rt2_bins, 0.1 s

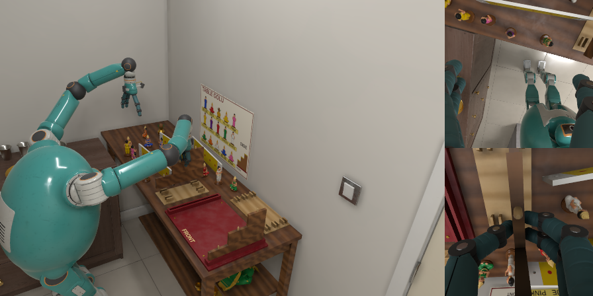R 610 -82 1012, 1 0 -100, 22 98 1, 6, tips 0 -12 145, 12 11 146, -12 11 146. L 505 233 1236, 0 0 -100, 0 -100 0, 126, tips 0 75 145, 12 -74 147, -12 -74 147. Base. Camera -378 -1313 1907, 64 62 -45, 72 -69 5

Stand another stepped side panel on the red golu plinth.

0 124 118 130 128 128 128 255 128 128 128 128 128 128 128 128 128 128 128 128 128 128 128 0 128 128 128 128 128 128 128 128 128 128 128 128
